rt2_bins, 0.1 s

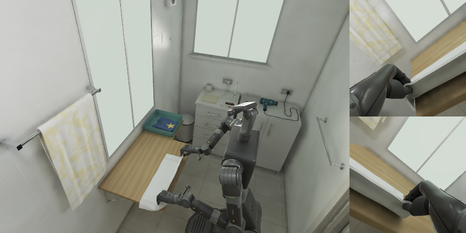R 410 -197 73, 49 1 -87, 87 2 49, 0, tips 15 40 125, 21 52 126, 3 49 126, -13 47 122, -27 49 109. L 399 245 73, 49 1 -87, -87 -2 -49, 0, tips 14 -39 126, 20 -54 127, 2 -49 126, -13 -47 121, -28 -49 109. Base. Camera 29 1005 1356, 29 -76 -58, -93 -38 3

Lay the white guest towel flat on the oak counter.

0 133 128 130 126 143 128 255 128 128 128 128 128 128 128 128 128 128 128 128 128 128 128 133 129 129 128 143 128 255 128 128 128 128 128 128 128 128 128 128 128 128 128 128 128 128 128 128
